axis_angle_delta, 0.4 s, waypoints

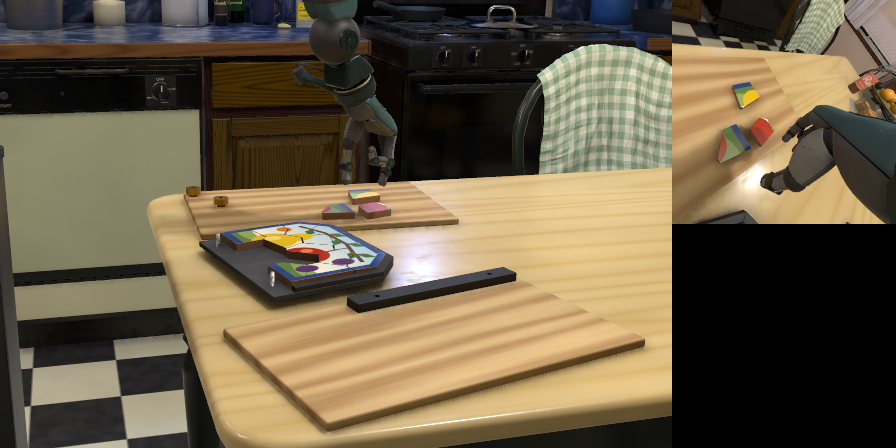R 470 305 834, -13 -12 -98, 79 59 -17, 38, tips 15 10 125, 15 84 125, 6 43 74. Base. Camera 409 -1138 1198, 1 96 -29, 100 0 2

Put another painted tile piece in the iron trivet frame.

position: 1.7 4.6 -1.9; rotation: 0.66 -0.02 -0.75 29.8; gripper: 3.8; thumb: 0.0 0.0 0.0; index: 0.0 0.0 0.0; middle: 0.0 0.0 -0.1
base: 0.0 0.0 0.0
